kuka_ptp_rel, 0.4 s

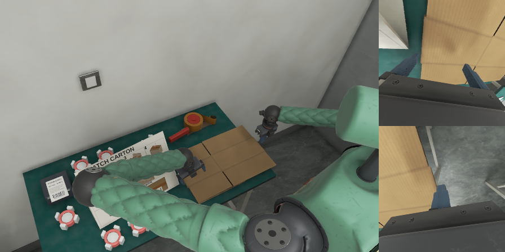R joints 19 61 -47 104 58 -73 41, 603 -443 35, 0 6 -100, -11 -99 -6, 0. L joints 76 31 -119 103 73 -41 72, 625 12 50, -3 -31 -95, -11 -94 31, 110. Torso joints 910. Base. Camera 5 567 1375, 51 -41 -75, -59 -81 5

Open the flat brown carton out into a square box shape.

R: PTP_REL {A1 -0.37, A2 -1.14, A3 -0.44, A4 -1.60, A5 -0.91, A6 0.92, A7 -0.50}
L: PTP_REL {A1 -1.36, A2 -0.45, A3 0.00, A4 -1.48, A5 -0.54, A6 0.63, A7 -0.51}
